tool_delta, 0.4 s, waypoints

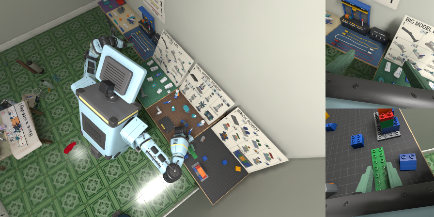R 183 1206 91, 43 64 -63, -83 0 -56, 31. L -320 901 917, 53 58 62, 77 0 -64, 110. Base. Camera 1223, -3 94 35, 100 4 0

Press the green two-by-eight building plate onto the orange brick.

R518500488501500499470 L500501500500500500500 B499500500
